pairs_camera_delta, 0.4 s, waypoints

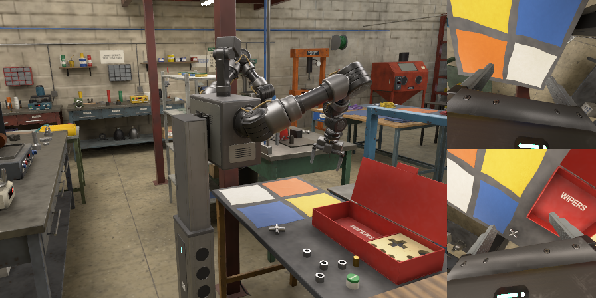R 470 71 1618, -10 90 43, 88 28 -38, 110. L 243 -26 1918, 3 97 24, -93 11 -35, 110. Base. Camera 773, -3 -97 -25

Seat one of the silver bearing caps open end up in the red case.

R: position x=-15 y=+102 z=-44 rotation rx=-5.2 ry=+39.9 rz=+17.8 | L: position x=+0 y=+0 z=+0 | base forward=+0 left=+0 turn_left=+0.0
